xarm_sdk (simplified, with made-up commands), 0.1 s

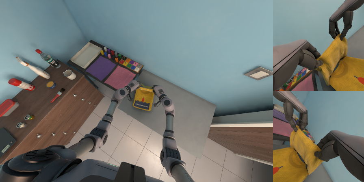R 552 -59 219, 36 25 -90, 77 46 44, 2, tips 16 42 123, 21 59 127, 5 58 126, -11 50 122, -29 50 110. L 551 79 219, 37 -24 -90, -78 45 -44, 1, tips 17 -42 124, 21 -59 127, 5 -57 126, -11 -50 122, -29 -50 109. Base. Camera 214 14 991, 35 9 -93, 25 -97 0
right.set_servo_cartesian([551.9, -59.0, 219.4, 154.0, -1.6, 121.8])
right.set_gripper_position(16)
right.move_thumb(16.4, 41.6, 123.5)
right.move_index(21.5, 59.3, 126.8)
right.move_middle(5.0, 57.6, 126.5)
right.move_ring(-11.0, 50.2, 122.1)
right.move_little(-28.7, 50.1, 109.6)
left.set_servo_cartesian([550.6, 79.3, 218.9, -153.8, -1.3, -120.7])
left.set_gripper_position(12)
left.move_thumb(16.8, -41.6, 123.8)
left.move_index(21.4, -58.6, 126.7)
left.move_middle(5.0, -57.4, 126.4)
left.move_ring(-11.0, -49.9, 122.2)
left.move_little(-28.7, -50.0, 109.1)
base.move(0.0, 0.0, 0.0)

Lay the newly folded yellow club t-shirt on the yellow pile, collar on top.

right.set_servo_cartesian([536.4, -58.8, 211.5, 153.5, -1.4, 122.3])
right.set_gripper_position(0)
right.move_thumb(17.3, 58.7, 116.5)
right.move_index(20.5, 43.4, 120.7)
right.move_middle(5.0, 49.1, 122.7)
right.move_ring(-11.1, 49.3, 121.9)
right.move_little(-28.9, 50.0, 109.6)
left.set_servo_cartesian([535.2, 79.4, 211.9, -153.4, -0.9, -121.2])
left.set_gripper_position(0)
left.move_thumb(16.8, -58.7, 116.9)
left.move_index(20.4, -42.7, 120.7)
left.move_middle(5.0, -49.4, 122.5)
left.move_ring(-11.1, -48.7, 122.1)
left.move_little(-28.9, -49.9, 109.1)
base.move(0.0, -0.1, 0.0)
